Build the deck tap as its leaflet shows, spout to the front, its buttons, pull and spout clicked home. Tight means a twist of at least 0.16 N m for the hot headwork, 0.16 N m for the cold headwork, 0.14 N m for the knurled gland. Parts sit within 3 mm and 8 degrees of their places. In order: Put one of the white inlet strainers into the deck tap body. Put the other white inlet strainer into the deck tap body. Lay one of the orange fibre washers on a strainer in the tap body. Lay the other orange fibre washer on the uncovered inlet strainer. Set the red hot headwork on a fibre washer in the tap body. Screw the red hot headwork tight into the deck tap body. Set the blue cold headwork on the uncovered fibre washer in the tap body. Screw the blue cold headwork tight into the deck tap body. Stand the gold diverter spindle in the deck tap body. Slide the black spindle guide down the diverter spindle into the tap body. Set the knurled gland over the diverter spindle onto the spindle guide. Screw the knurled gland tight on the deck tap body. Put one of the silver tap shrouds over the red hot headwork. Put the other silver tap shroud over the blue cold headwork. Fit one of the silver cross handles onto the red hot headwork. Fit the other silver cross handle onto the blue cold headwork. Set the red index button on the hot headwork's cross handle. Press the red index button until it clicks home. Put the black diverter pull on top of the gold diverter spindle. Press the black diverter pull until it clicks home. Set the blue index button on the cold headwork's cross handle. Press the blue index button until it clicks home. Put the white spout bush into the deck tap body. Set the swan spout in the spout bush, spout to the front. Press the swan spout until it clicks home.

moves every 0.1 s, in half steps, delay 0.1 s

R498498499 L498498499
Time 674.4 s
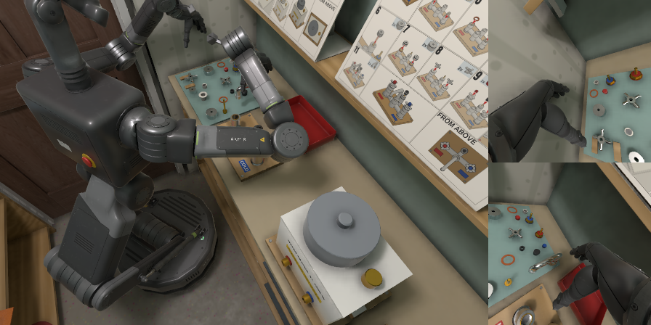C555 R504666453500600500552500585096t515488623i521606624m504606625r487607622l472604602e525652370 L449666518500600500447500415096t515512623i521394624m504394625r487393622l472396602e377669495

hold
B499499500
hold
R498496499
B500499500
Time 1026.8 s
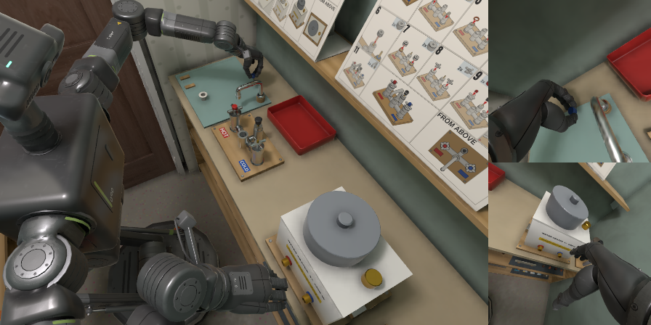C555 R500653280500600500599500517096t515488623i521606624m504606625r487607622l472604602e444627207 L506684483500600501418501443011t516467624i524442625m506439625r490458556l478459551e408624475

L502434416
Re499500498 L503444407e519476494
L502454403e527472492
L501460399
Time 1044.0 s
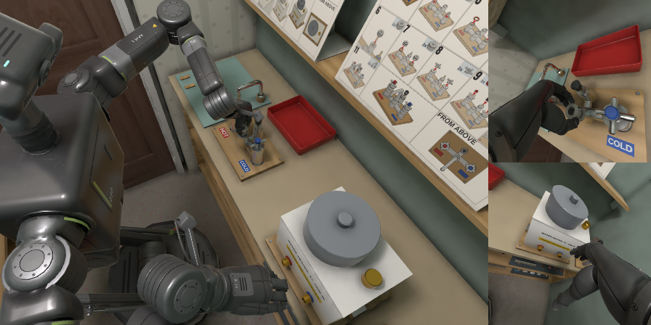C555 R500653280499600500599500517096t515488623i521606624m504606625r487607622l472604602e444626207 L496684413500600500460500408029t515475625i523432625m506431625r490457556l478458551e449615455

L498504501
L498508501
L499508502
L499506504
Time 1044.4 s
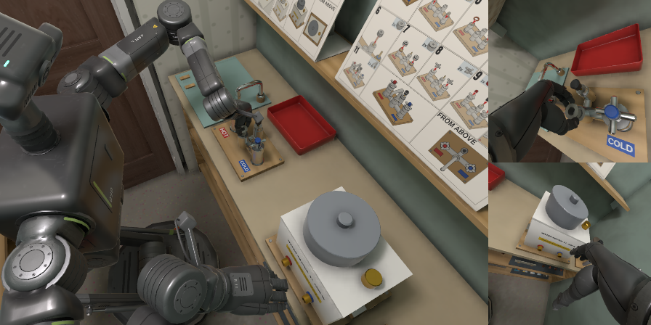C555 R500653280500600500599500517096t515488623i521606624m504606625r487607622l472604602e444626207 L496685413500600500460500408029t515475625i523432625m506431625r490457556l478458551e449616455

L497502503
L496500499
L497500497
L499500496
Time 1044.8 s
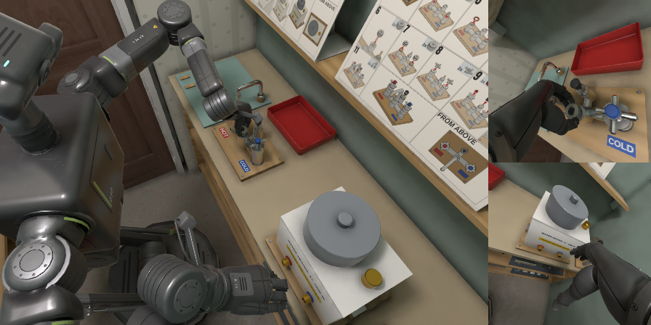C555 R500653280500600500599500517096t515488623i521606624m504606625r487607622l472604602e444626207 L496685413500600500460500408029t515475625i523432625m506431625r490457556l478458551e449616456

L501500498
L504500501
L503500503
L500500506
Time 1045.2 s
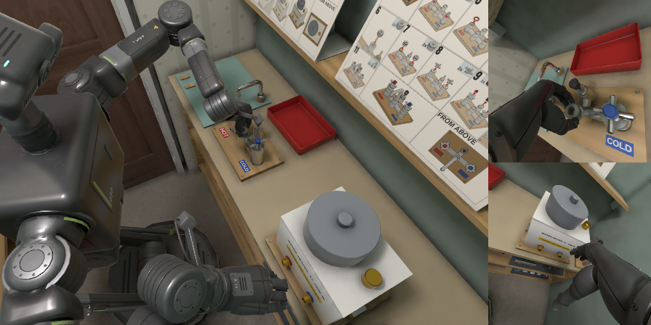C555 R500653280500600500599500517096t515488623i521606624m504606625r487607622l472604602e444626207 L497686412500600500460500408029t515475625i523432625m506431625r490457556l478458551e449617455

L495502506
L492502502
L494502500
L498502499
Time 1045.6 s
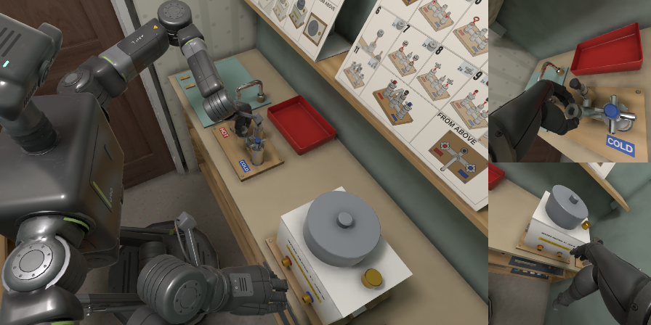C555 R500653280500600500599500517096t515488623i521606624m504606625r487607622l472604602e444626207 L496686413500600500460500408029t515476625i523432625m506431625r490457556l478458551e449617456

L501502498
L504504499
L500504500
hold
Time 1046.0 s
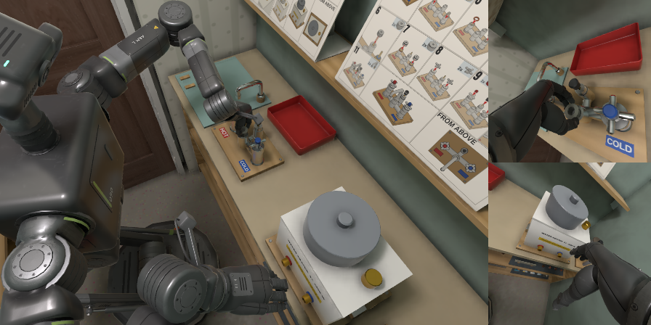C555 R500653280500600500599500517096t515488623i521606624m504606625r487607622l472604602e444626207 L497686412500600500460500408029t515476625i523432625m506431625r490457556l478458551e449617455

L497502503
hold
hold
hold
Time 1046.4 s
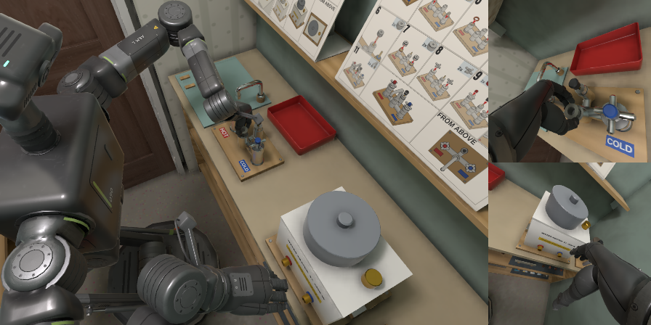C555 R500653280500600500599500517096t515488623i521606624m504606625r487607622l472604602e444626207 L496686413500600500460500408029t515476625i523432625m506431625r490457556l478458551e449617455

L496494501
L496486501
L498486501
hold
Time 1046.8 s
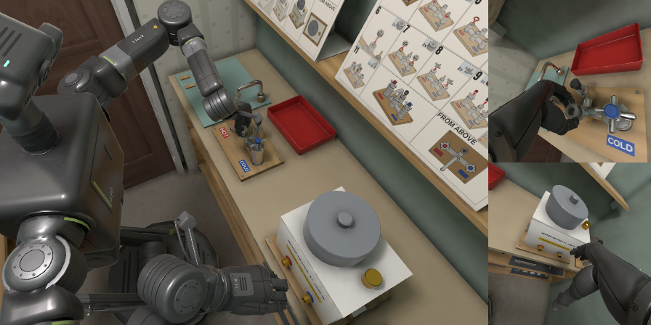C555 R500653280499600500599500517096t515488623i521606624m504606625r487607622l472604602e444626207 L496684413500600500460500408029t515476625i523432625m506431625r490457556l478458551e449616456

hold
Lt502487497m500508497
hold
L501498502
L504498501
